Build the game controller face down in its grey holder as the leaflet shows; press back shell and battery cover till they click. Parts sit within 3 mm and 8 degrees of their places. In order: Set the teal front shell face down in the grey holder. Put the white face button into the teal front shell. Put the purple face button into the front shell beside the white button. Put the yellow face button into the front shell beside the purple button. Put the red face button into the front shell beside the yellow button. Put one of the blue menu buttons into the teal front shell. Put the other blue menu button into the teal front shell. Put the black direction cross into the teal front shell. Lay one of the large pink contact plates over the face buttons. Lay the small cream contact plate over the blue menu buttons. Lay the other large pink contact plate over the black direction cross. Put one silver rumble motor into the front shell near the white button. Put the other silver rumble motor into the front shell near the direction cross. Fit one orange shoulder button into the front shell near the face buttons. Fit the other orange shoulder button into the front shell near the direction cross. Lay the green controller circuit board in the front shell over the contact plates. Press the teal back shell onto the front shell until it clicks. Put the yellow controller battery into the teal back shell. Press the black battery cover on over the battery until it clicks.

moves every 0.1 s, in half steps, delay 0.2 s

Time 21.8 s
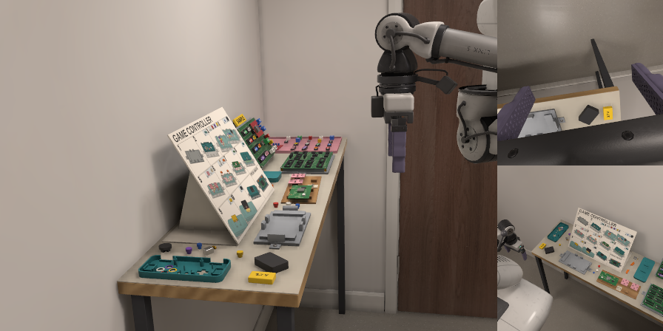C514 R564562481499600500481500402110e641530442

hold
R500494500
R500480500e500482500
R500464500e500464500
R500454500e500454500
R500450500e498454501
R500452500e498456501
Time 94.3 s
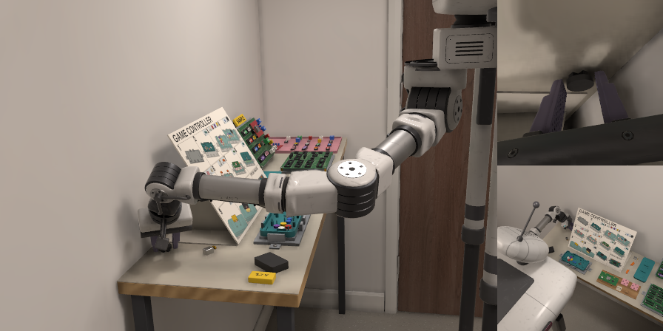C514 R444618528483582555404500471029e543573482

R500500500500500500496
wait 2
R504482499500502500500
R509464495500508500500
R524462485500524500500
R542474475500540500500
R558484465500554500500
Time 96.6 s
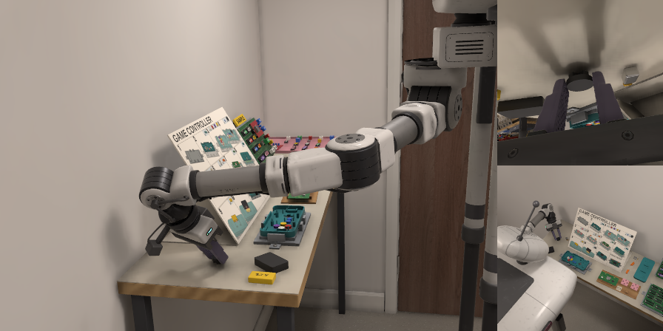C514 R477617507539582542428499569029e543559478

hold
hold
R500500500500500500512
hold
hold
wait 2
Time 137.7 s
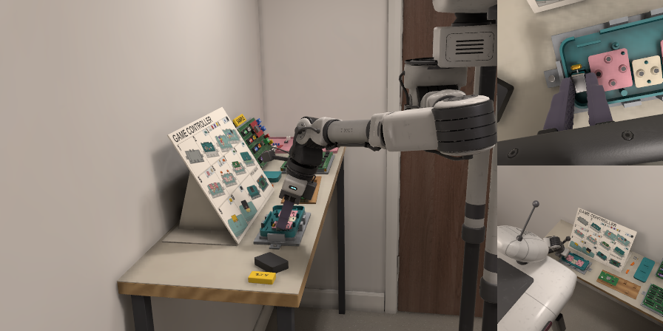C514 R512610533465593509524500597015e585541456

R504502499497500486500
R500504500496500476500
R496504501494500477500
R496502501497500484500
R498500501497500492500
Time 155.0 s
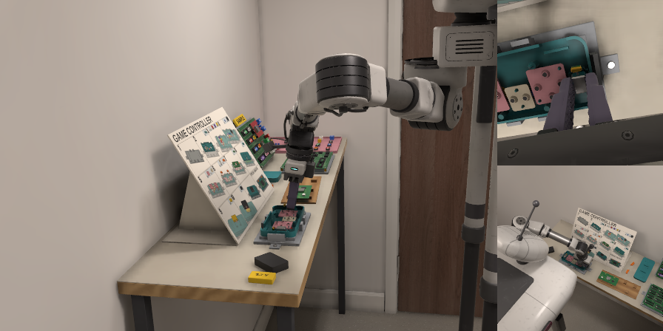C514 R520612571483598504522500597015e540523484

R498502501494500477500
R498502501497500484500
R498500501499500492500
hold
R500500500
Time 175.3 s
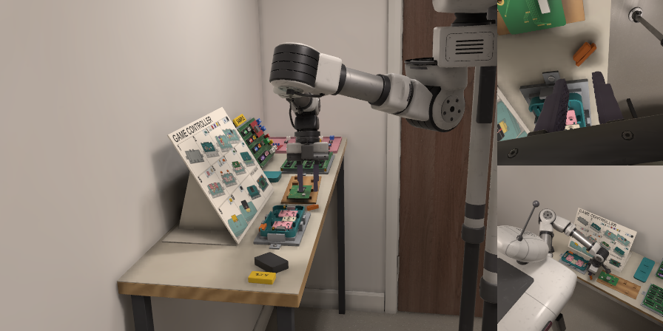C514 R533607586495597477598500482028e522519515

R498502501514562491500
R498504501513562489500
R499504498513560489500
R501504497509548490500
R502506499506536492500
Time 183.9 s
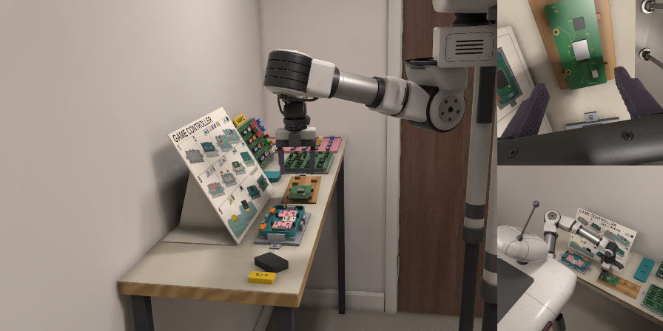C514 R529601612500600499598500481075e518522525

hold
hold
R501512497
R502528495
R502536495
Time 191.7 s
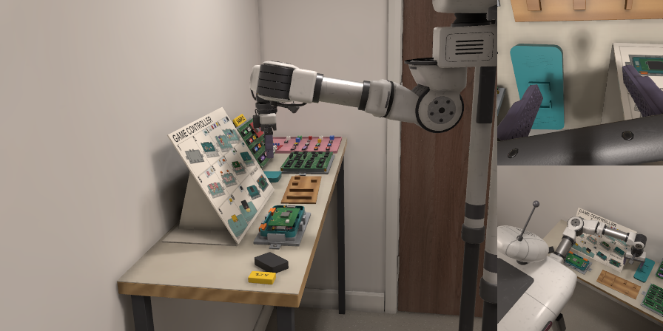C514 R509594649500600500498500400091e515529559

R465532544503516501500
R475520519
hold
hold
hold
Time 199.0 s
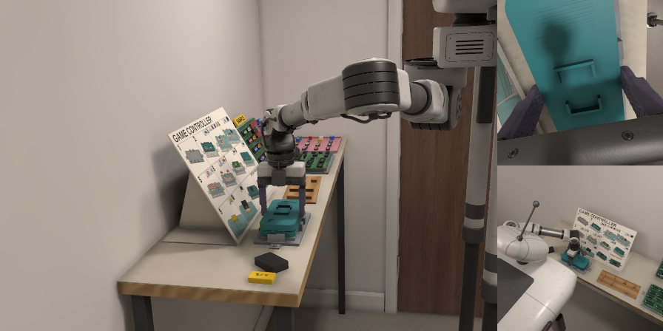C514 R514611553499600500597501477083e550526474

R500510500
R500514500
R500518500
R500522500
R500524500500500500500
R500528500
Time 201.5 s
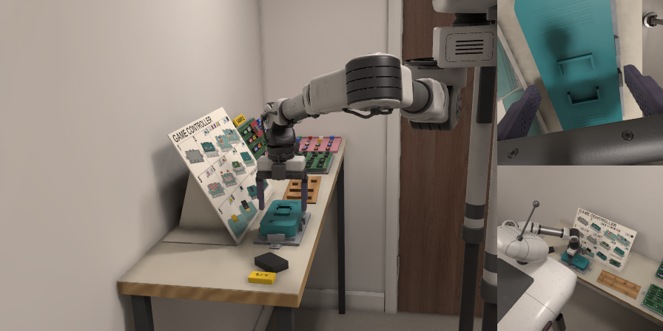C514 R514606552499600500597501478094e552523474

R484478425500454500460
R484490410499442498500
R482496405499438498460
R481500403500436500469
R480504401500438500500
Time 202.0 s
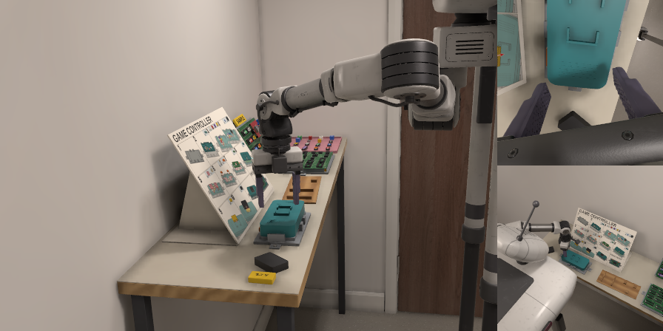C514 R510598535500600500599500517064e565518468

R480506401500438500500
R481508403500438500500
R481512403500436500500
R479514403498438501500
R480518405498440501500
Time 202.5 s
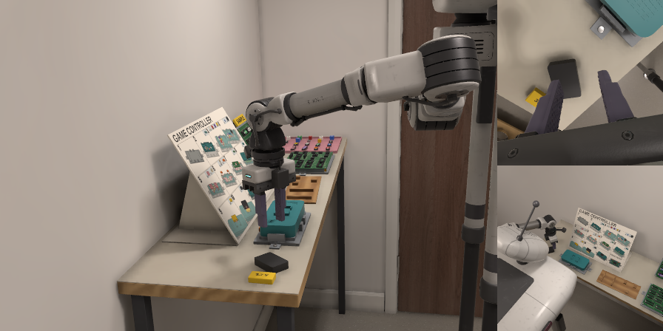C514 R505600508500600501573500568040e579518462

R482522413500444500500
R486526431500456500500
R490528453500470500500
R494518477498484501500
R500508494
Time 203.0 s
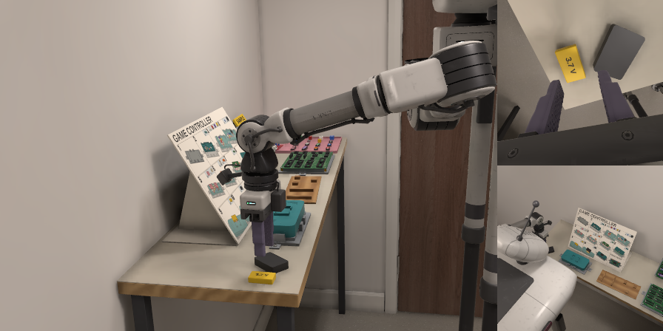C514 R501605486500600501532499595040e584520460

hold
hold
R496510501500500500494
R494522502
R494532502500502500500
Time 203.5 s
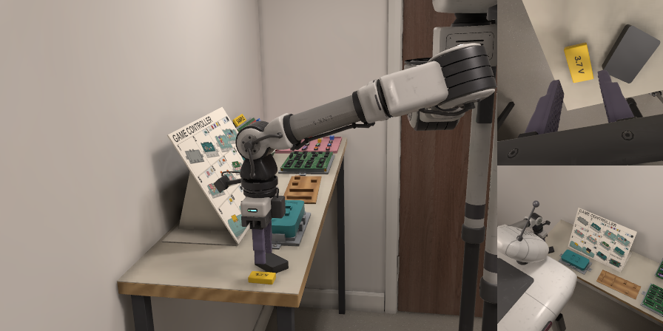C514 R500607484500600500528500596040e583521460

R494532502
R496528501
R500522500
R500518500
R501514502
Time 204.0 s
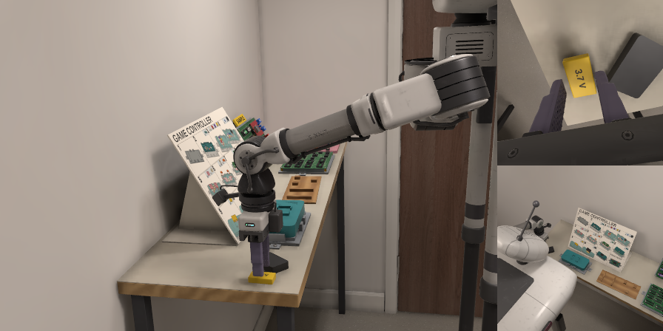C514 R499615485500600500528500596034e581525460

R500510500
R500506500
R500504500
hold
hold
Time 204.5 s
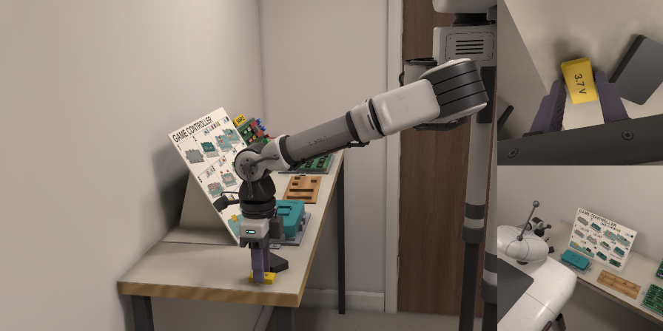C514 R499618485500600500528500596034e580527459

R500500500500500500491
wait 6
R500500500500500500495
hold
hold
R500480500
R501458502500502500500
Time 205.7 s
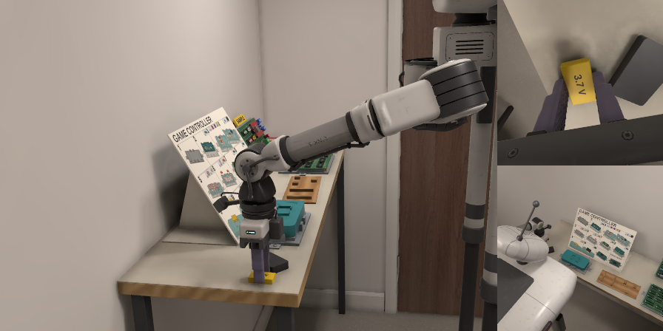C514 R499618485500600500528500596029e580527459

R503444516500510500500
R508440535500522500500
R513446557500536500500
R518458576500548500500
R520470588500558500500
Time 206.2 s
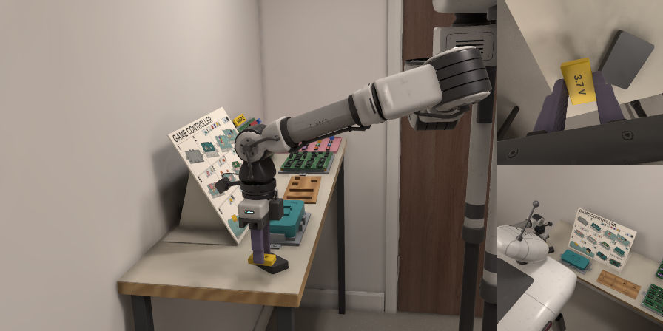C514 R500607488499600500536500593029e582521461

R520476593502560499500
R518484595502560499500
R520488595500562500500
R520492595500562500500
R520494595502560499500
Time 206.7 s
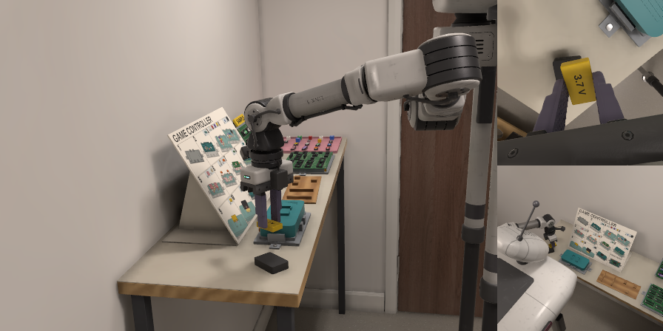C514 R505599511499600500577501564029e578517463

R520500595501560497500
R520502595500560500500
R520506593500560500500
R517510585500556500500
R513518568500544500500
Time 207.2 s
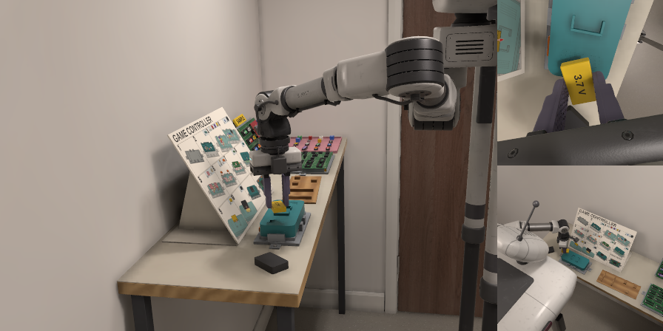C514 R510598537499600500599501512029e565518468

R510522547502530499500
R507516525502516499500
hold
R500502500
hold
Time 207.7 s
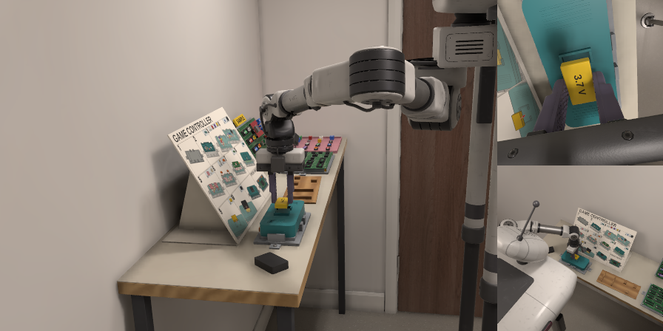C514 R514602553500600500597500477029e553521474

hold
hold
R500502500510500499500
R499504503520498495500
R500508500516498497500
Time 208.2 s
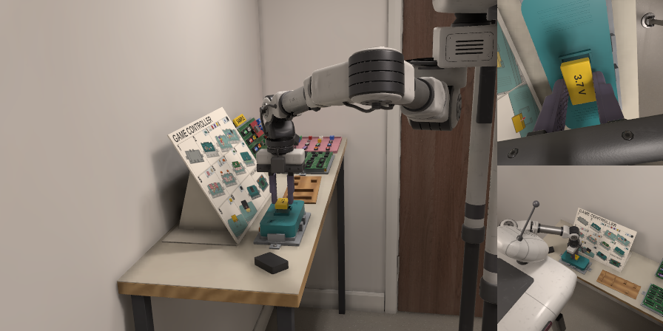C514 R514603553500600501597500477029e553521474

R500508500
R499506498502500499500
R499504496500500500500
R501504496492500503500
R501508497484500503500
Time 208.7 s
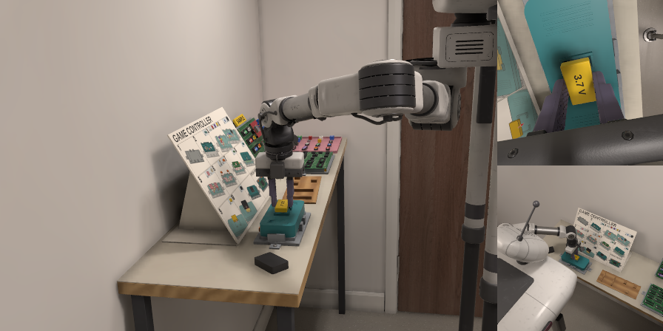C514 R514604553502599511597501477029e556526470

R500510500484500501500
R500512500490500501500
hold
R500510500
hold
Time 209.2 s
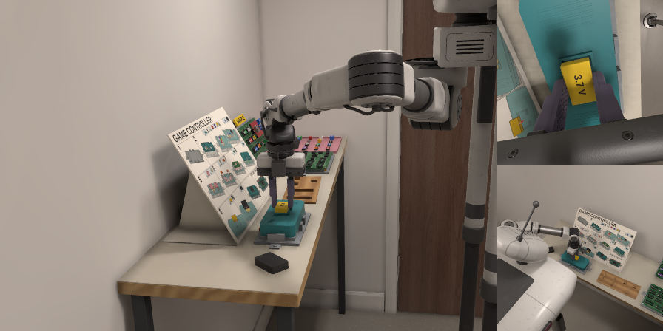C514 R514605553499600501597502477029e552522474

hold
R500506500
R500502500
R502502499
R503502501
hold
R503502501501500497500
R500502500
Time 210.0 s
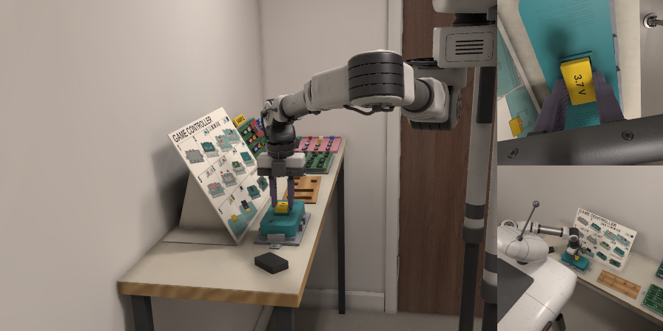C514 R514605553499600501597501477029e553522474

R499502498500500500500
R498504501
R500506500
R500504500
hold
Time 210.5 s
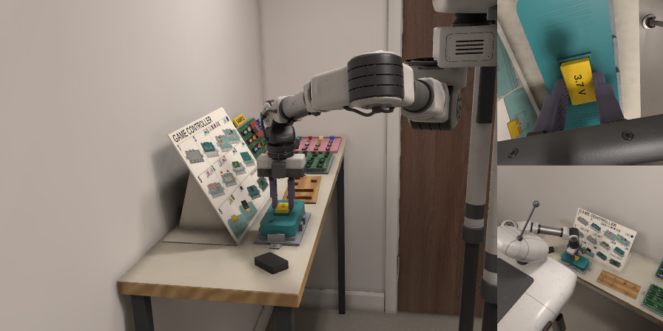C514 R514606553500600501597501477029e552523474

hold
R500500500500500500510
R500500500500500500509
hold
hold
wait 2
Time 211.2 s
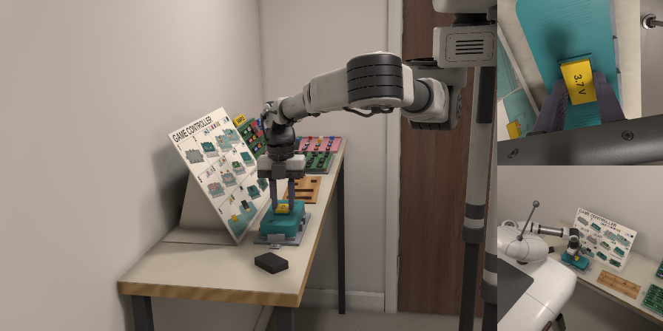C514 R514606553500600501597501477037e552523474

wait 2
R499482496500498500500
R498464488500494500520
R493462460500482500500
R486474431500468500500
R481488403500454500500
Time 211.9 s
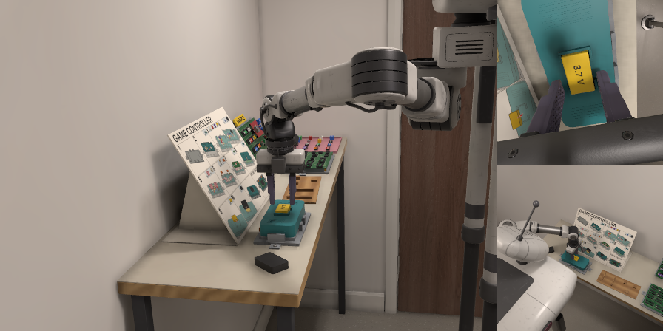C514 R514601551500600501598501480041e554521473

R480496386500446500500
R479504380500444500500
R479510378497444499500
R478518383497444499500
R479524391498448501500
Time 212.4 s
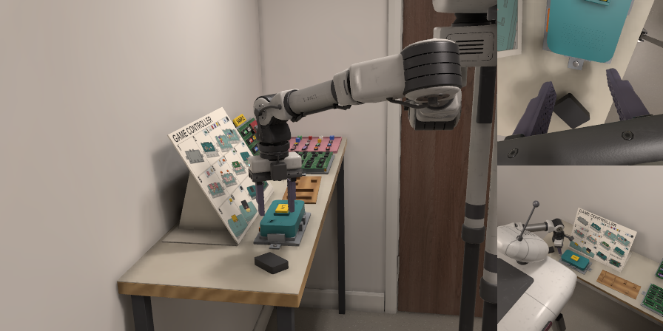C514 R509600523499600501597500525058e573519464

R484530417500460500500
R489532444500474500500
R493522473498488501500
R497508492498496501500
R500500500
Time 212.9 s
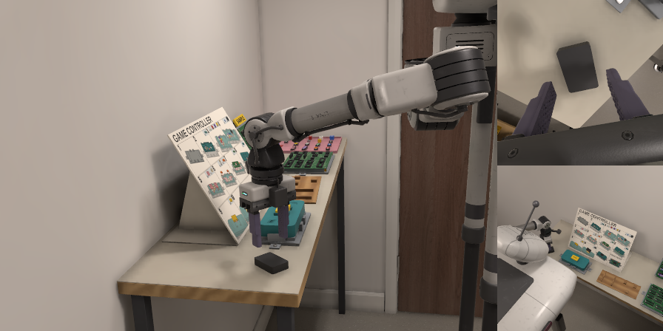C514 R504607500500600501581500558058e581522460

hold
R500502500
R501512502
R501524504
R501532502500502500500
R500534500
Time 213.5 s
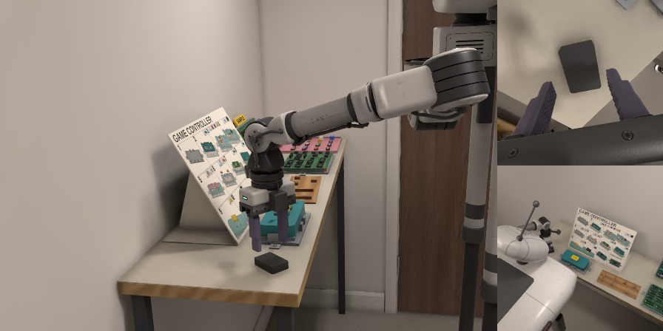C514 R504609500500600500581500559058e581523460

R500530500
R498522501
R500518500
R500514500
R500510500
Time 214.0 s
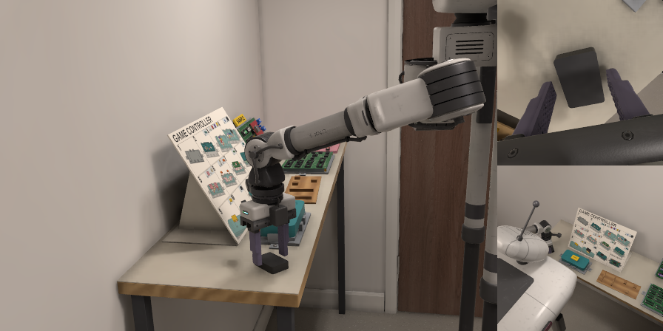C514 R504616500500600500581500558058e579527460

R500508500
hold
hold
R500500500500500500478
hold
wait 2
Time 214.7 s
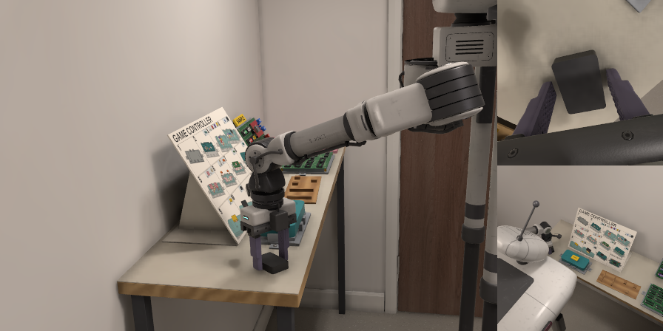C514 R504618500500600500581500558058e579528460

hold
hold
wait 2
R501478502500500500490
R503456508500504500500
R506438530500514500500
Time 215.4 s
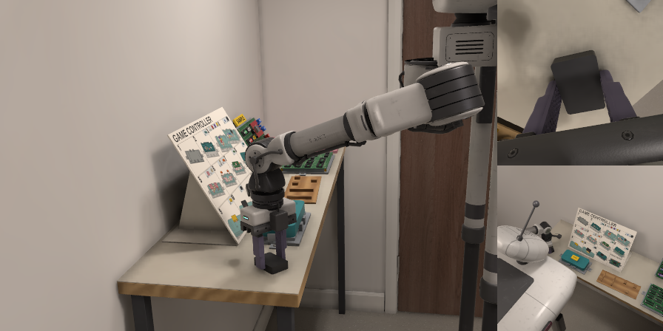C514 R504618500500600500581500558044e579528460

R511432557500526500500e496472508
R516440588500542500500e482476510
R520454607500552500500
R522468619500556500500
R523480621502556499500
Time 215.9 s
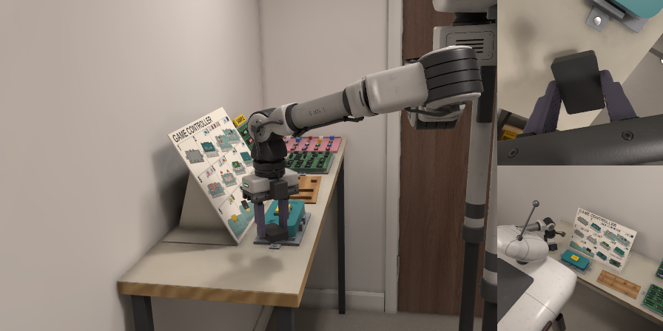C514 R506603512499600500591501542043e578521461

R522492619501556497500
R521500615500554500500
R516510594500544500500
R512518566502532499500
R506516534502516499500
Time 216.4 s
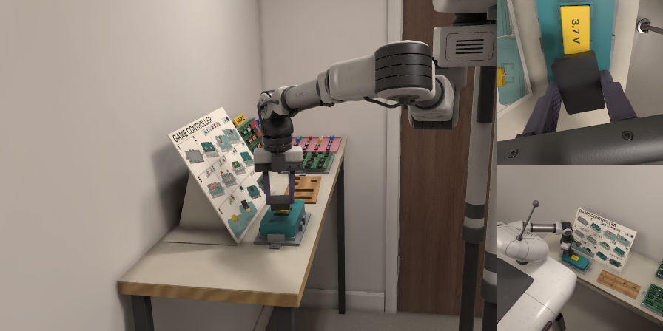C514 R512599543499600500600501492043e561519470

R502508512
hold
hold
R499504498504500499500
R499508496510500499500
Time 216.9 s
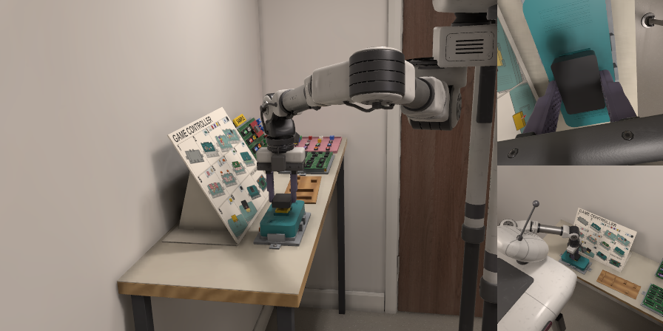C514 R514602553499600501597501477043e553521474

R499510496512500498500
R499510498510500499500
R500512500506500498500
R500510500
R501506502
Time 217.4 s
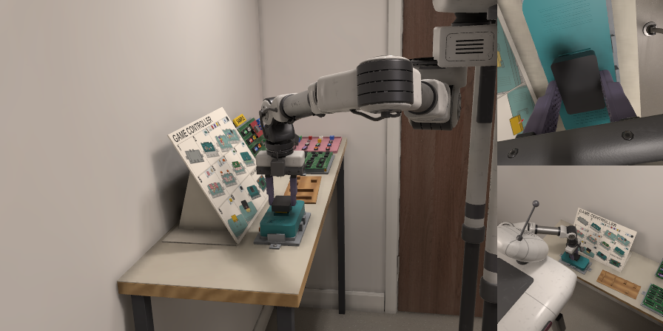C514 R514604552501600508597501477043e556525470

R501504504
R501504504494500502500
R501506502488500502500
R500506500488500502500
R500506500492500503500
